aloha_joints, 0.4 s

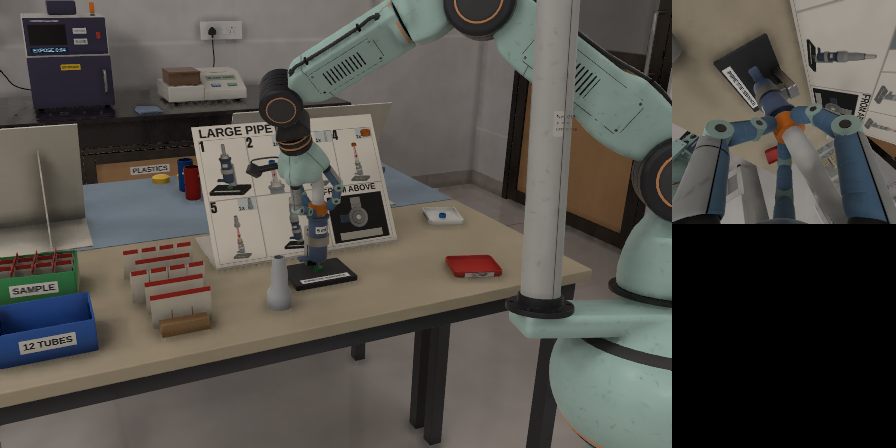R joints -69 43 76 -40 69 120, 292 504 151, 39 -25 -89, 75 -47 46, 27, tips 0 -17 142, 24 3 144, -20 12 147. Torso joints 220. Base. Camera -902 532 555, 94 -5 -35, -5 -100 1
[-1.208, 0.758, 1.327, -0.690, 1.200, 2.102, 0.19, 0.000, -0.017, 0.142, 0.024, 0.003, 0.144, -0.020, 0.012, 0.147, 0.220, 0.000, 0.000, 0.000]

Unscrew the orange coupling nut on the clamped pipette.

[-1.199, 0.608, 1.618, -0.866, 0.865, 1.811, 0.10, 0.000, -0.023, 0.144, 0.005, 0.011, 0.139, -0.004, 0.009, 0.139, 0.220, 0.000, 0.000, 0.000]
